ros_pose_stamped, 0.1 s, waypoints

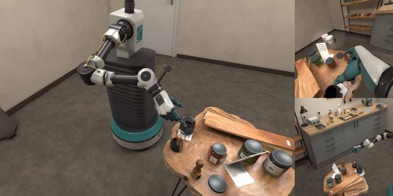R 553 -520 224, 68 28 -68, 39 -92 0, 72, tips 15 -12 123, 15 106 124, 7 43 74, -10 40 66, -21 39 60. Camera 633 -1017 721, -34 69 -64, 91 42 -3
pose: {position: {x: 0.5531, y: -0.5202, z: 0.2245}, orientation: {x: -0.898, y: -0.180, z: -0.394, w: 0.080}}
gripper: {position: 0.0715}
thumb: {thumb_x: 0.0153, thumb_y: -0.0120, thumb_z: 0.1231}
index: {index_x: 0.0152, index_y: 0.1056, index_z: 0.1237}
middle: {middle_x: 0.0065, middle_y: 0.0434, middle_z: 0.0740}
ring: {ring_x: -0.0101, ring_y: 0.0404, ring_z: 0.0663}
little: {little_x: -0.0212, little_y: 0.0393, little_z: 0.0600}

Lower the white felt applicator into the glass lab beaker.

pose: {position: {x: 0.5546, y: -0.5198, z: 0.2285}, orientation: {x: -0.898, y: -0.177, z: -0.396, w: 0.079}}
thumb: {thumb_x: 0.0153, thumb_y: -0.0126, thumb_z: 0.1230}
index: {index_x: 0.0152, index_y: 0.1060, index_z: 0.1240}
middle: {middle_x: 0.0066, middle_y: 0.0438, middle_z: 0.0724}
ring: {ring_x: -0.0101, ring_y: 0.0402, ring_z: 0.0656}
little: {little_x: -0.0217, little_y: 0.0391, little_z: 0.0591}
